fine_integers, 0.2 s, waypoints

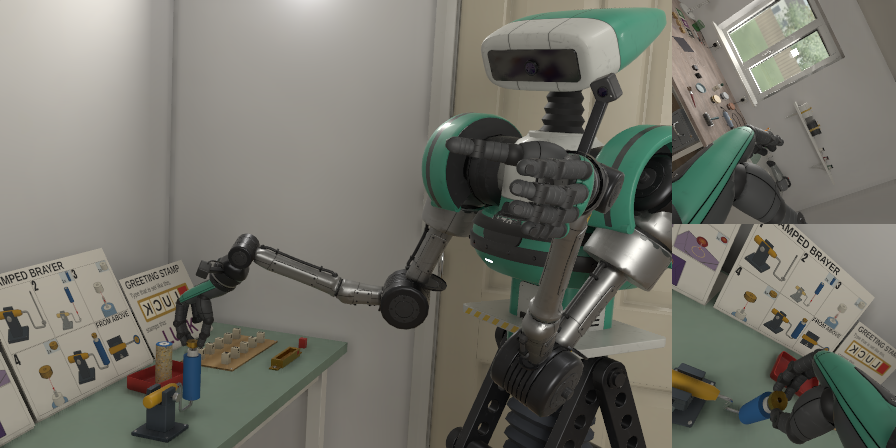R 399 -578 152, 2 2 -100, 53 -85 -1, 17, tips 14 30 124, 24 62 125, 6 61 125, -10 43 55, -22 42 51. L 475 419 609, 98 -9 15, -11 -98 14, 96, tips 15 12 123, 21 -106 124, 4 -106 125, -13 -107 122, -28 -104 102. Base. Camera 945 1005 658, -47 -87 -15, -88 47 5
39871,-57829,15184,-30060,-8646,-338,1654,1408,2995,12374,2441,6236,12537,557,6062,12515,-991,4274,5548,-2207,4159,5053,47467,41915,60868,19399,450,22414,9600,1503,1197,12309,2112,-10565,12424,396,-10618,12530,-1256,-10690,12154,-2814,-10437,10222,0,0,0

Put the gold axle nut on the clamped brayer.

40090,-57748,15443,-30943,4740,-213,171,1752,4525,11906,2269,5326,12249,587,5460,12310,-1002,4294,5531,-2177,4158,5045,47443,41955,60861,19437,460,22378,9600,1502,1195,12310,2112,-10563,12425,397,-10616,12531,-1257,-10692,12153,-2815,-10436,10223,7,1,-3
